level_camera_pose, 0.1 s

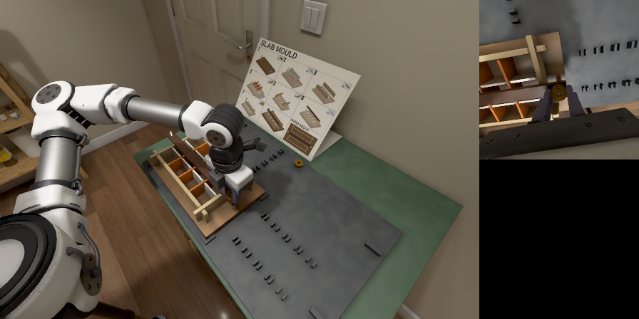R -41 487 320, 0 100 -1, 69 0 -72, 27. Base. Camera 596, -3 74 67, 100 4 0
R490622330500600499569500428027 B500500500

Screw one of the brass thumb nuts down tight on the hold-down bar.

R490622330500600499526499404015
